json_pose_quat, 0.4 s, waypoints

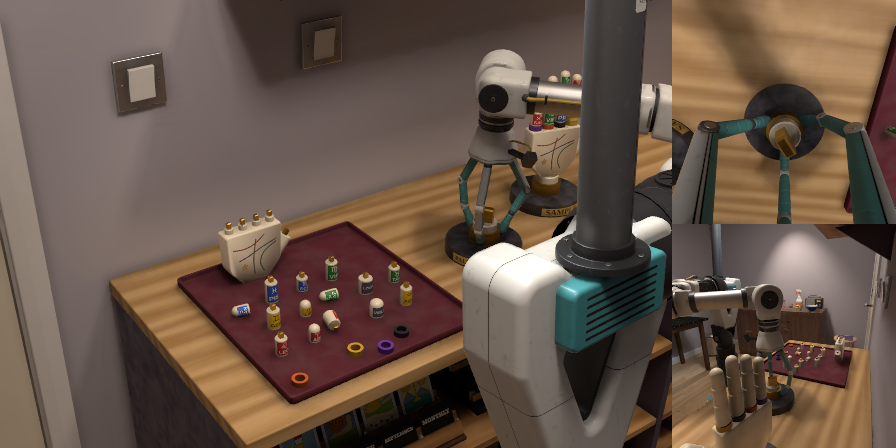R 556 -409 43, 0 1 -100, 47 88 1, 47, tips 0 -29 199, 26 16 199, -26 16 199. Base. Camera -454 647 873, 71 -51 -49, -59 -81 -1
{"arm": {"position": [0.556, -0.409, 0.043], "rotation": [0.001, 0.241, 0.971, 0.007], "gripper": 0.047, "thumb": [0.000, -0.029, 0.199], "index": [0.026, 0.016, 0.199], "middle": [-0.026, 0.016, 0.199]}, "base": [0.000, 0.000, 0.000]}

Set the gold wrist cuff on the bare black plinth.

{"arm": {"position": [0.542, -0.409, 0.042], "rotation": [0.000, 0.241, 0.971, 0.007], "gripper": 0.033, "thumb": [0.000, -0.009, 0.194], "index": [-0.004, 0.000, 0.188], "middle": [0.003, -0.001, 0.188]}}
